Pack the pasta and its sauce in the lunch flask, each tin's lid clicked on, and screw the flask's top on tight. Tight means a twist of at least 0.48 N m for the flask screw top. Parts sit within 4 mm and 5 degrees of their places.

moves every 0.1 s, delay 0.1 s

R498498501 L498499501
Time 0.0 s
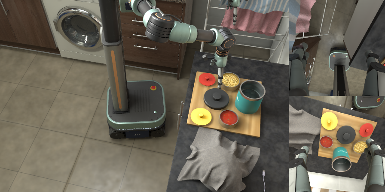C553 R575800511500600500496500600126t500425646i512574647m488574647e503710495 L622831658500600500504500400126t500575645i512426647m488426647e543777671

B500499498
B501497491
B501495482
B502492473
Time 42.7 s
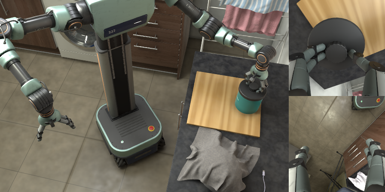C553 R391800433500600500589500546126t500425646i512574647m488574647e346710491 L629835519500600500423500564053t500535645i512466647m488466646e572782573

L499499501500442500500
L500499501500444500500
L500499501500452500500
L500499500500463499500t500496500i500504500m500504500
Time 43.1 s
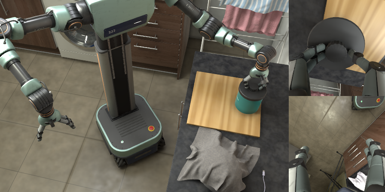C553 R391800433500600500589500546126t500425646i512574647m488574647e346710491 L629835518499600500401499490053t500535645i512466647m488466646e572781573

L499500501500477499500t500495500i500505500m500505500
L499500501t500495500i500505500
Lt500495500i500505500m500505500
Lt500499500i500501500m500501500
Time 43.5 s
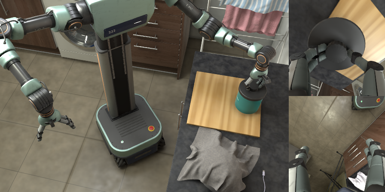C553 R391800433500600500589500546126t500425646i512574647m488574647e346710491 L629835518500600500407500463044t500531646i512470647m488470646e571782573

Lt500489497i500508498m500507498
Lt500479493i500516496m500515496
Lt500472489i500522493m500521494
L500500501
L500500501499504500500t500472490i500522494m500522494
L500500501499522500500t500473490m500521494
L500501502500542500500
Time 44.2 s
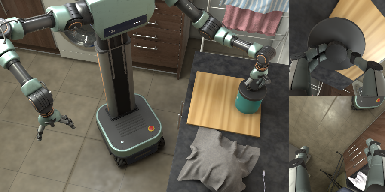C553 R391800433500600500589500546126t500425646i512574647m488574647e346710491 L629835518500600500406500465040t500529645i512471646m488471646e571782573

L500501502500553500500
L500501502500555501500
L500502501500556501500
L500502501500556500500
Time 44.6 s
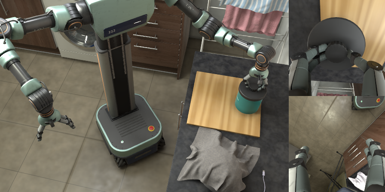C553 R391800433500600500589500546126t500425646i512574647m488574647e346710491 L629835519500600500405500530040t500529645i512471646m488472646e571782574

L500502501500557500500
L500502501501556500500
L500502501501557500500
L500503501500557501500
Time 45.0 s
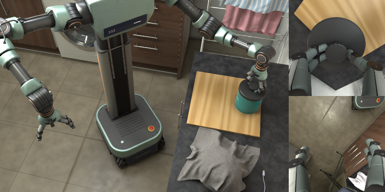C553 R391800433500600500589500546126t500425646i512574647m488574647e346710491 L629835519500600500453500588040t500529645i512471646m488472646e571782573

L500503501500556501500
L500503501501556500500
L499503501501556500500
L499504501501556500500
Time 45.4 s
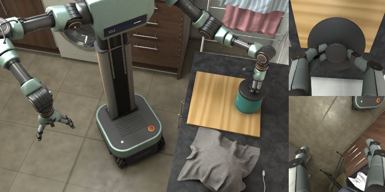C553 R391800433500600500589500546126t500425646i512574647m488574647e346710491 L630835519500600499530501595040t500529645i512471646m488472646e572781573

L499504501501556500500
L499504501500555500500
L499506501500542500500
L499507501501530500500
